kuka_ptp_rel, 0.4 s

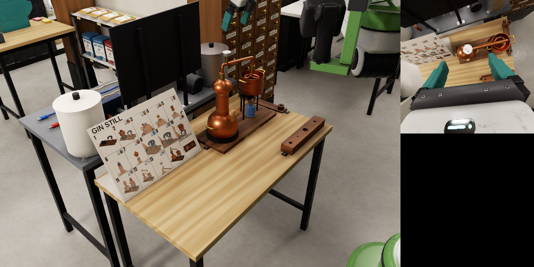R joints 63 103 -66 95 -92 98 50, 834 -120 526, 38 -11 -92, -30 -95 -1, 94. Torso joints 435. Base. Camera 278 1081 921, 43 -71 -56, -87 -50 -4

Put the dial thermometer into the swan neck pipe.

END
